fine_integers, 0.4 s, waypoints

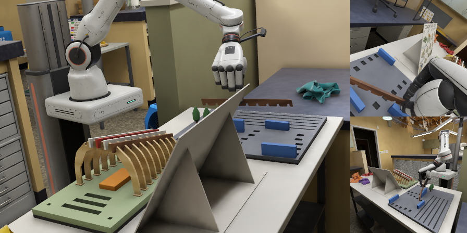R 671 176 142, 8 -3 -100, 42 -90 6, 0, tips 21 55 176, 23 77 178, 9 65 89, -15 61 79, -31 59 72. Base. Camera 1502 -1082 575, -64 70 -31, 76 65 -10
67085,17631,14188,30183,6709,1142,0,2126,5468,17646,2304,7695,17844,933,6455,8944,-1451,6112,7920,-3117,5918,7210,0,0,0

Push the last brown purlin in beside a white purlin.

64322,8575,17524,28977,9938,724,22,2213,6348,17386,2489,6825,17536,930,6407,8954,-1443,6091,7919,-3034,5879,7256,-9,-3,-1
